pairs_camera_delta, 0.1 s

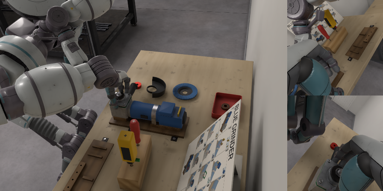R -97 9 1089, 10 74 67, 31 -66 68, 67, tips 22 15 153, 34 102 154, 10 103 154. L -248 -60 1082, 11 76 64, -64 -44 63, 40, tips 22 -28 153, 34 -88 155, 9 -89 154. Base. Camera 817, -9 -76 -65

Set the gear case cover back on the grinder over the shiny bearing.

R: position x=+1 y=+7 z=+6 rotation rx=+0.1 ry=+0.8 rz=+0.7 grip=-15 thumb thumb_x=+4 thumb_y=+46 thumb_z=-12 index index_x=-2 index_y=-25 index_z=-4 middle middle_x=-1 middle_y=-24 middle_z=-6 | L: position x=+1 y=+0 z=+0 grip=-1 thumb thumb_x=+0 thumb_y=+0 thumb_z=+1 index index_x=+0 index_y=+0 index_z=+0 | base forward=+0 left=+0 turn_left=+0.0
